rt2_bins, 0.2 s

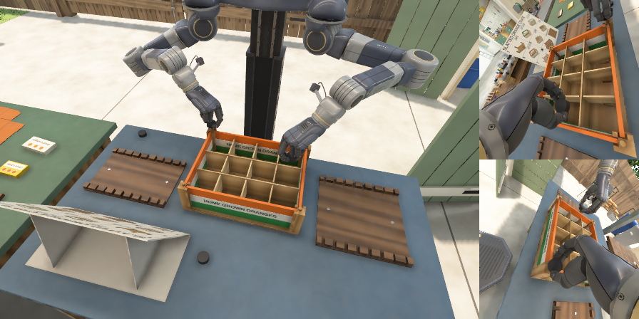R 327 -114 155, 0 1 -100, 26 97 1, 25, tips 15 26 124, 24 66 125, 6 65 125, -10 43 56, -22 41 51. L 435 185 170, 1 0 -100, -54 84 0, 25, tips 14 -25 124, 25 -64 125, 7 -66 125, -10 -43 56, -22 -42 51. Base. Camera 1024 159 749, -67 -16 -73, -24 97 1

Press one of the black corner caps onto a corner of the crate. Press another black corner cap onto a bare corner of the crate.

0 128 128 128 128 128 128 228 127 122 131 129 131 129 129 131 129 128 128 128 128 128 128 93 144 127 127 129 104 229 129 128 127 128 128 128 128 128 128 128 128 128 128 128 128 128 128 128
